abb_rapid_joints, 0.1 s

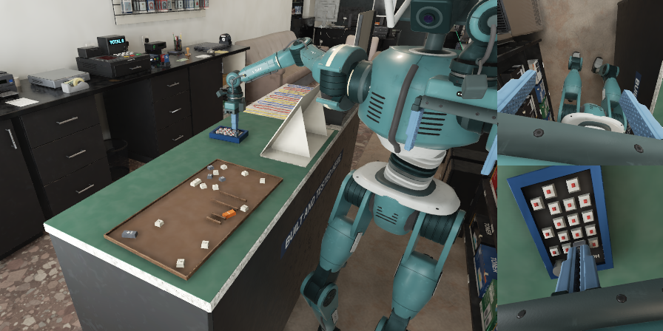R joints 82 130 -113 72 -75 64 7, -23 -728 906, 0 0 -100, -93 -36 0, 3. L joints 127 45 -93 120 125 -97 77, 320 148 1202, 0 0 -100, 0 -100 0, 110. Torso joints 446. Base. Camera 911 250 1440, -64 -61 -48, -70 72 2
T_ROB_R: MoveAbsJ [81.9,129.8,-113.0,72.3,-74.9,64.3,6.6], vmax, fine, tool0;
T_ROB_R: g_MoveTo 3.5;
T_ROB_L: MoveAbsJ [127.2,44.8,-92.6,120.1,124.9,-96.9,76.9], vmax, fine, tool0;
T_ROB_L: g_MoveTo 110.0;
Set_torso [446.1];
Set_base [0.0,0.0,0.0];

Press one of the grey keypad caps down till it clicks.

T_ROB_R: MoveAbsJ [82.0,129.7,-113.2,72.2,-74.9,64.2,6.5], vmax, fine, tool0;
T_ROB_R: g_MoveTo 6.7;
